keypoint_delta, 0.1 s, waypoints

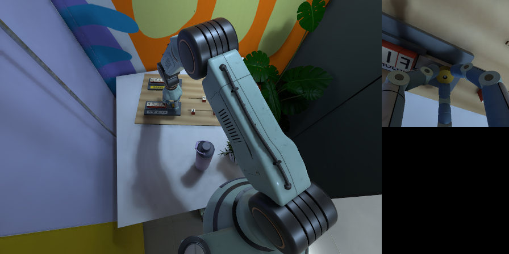R -89 743 512, 1 100 0, 99 -1 -12, 20, tips 0 -18 147, 15 8 146, -16 8 147. Base. Head -12 63. Camera 1545, 0 89 45, 100 0 0

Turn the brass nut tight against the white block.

R500499500475501503526501497t500486500i512508500m488508500 B500500500 E500497
